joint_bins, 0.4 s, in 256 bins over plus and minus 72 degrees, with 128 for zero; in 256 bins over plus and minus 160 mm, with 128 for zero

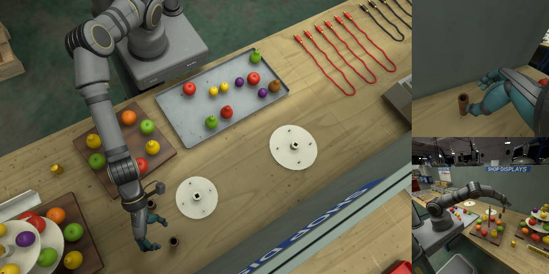R joints 57 62 44 72 -48 13 58, 656 -258 120, 46 40 -79, 65 -76 -1, 45, tips 13 11 105, 18 68 106, 3 68 105. Torso joints 579. Base. Camera 726 -210 909, -30 24 -92, 51 86 6

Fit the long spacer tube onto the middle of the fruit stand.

128 129 129 127 128 128 126 140 128 127 128 128 128 128 128 127 128 128 128 128 128
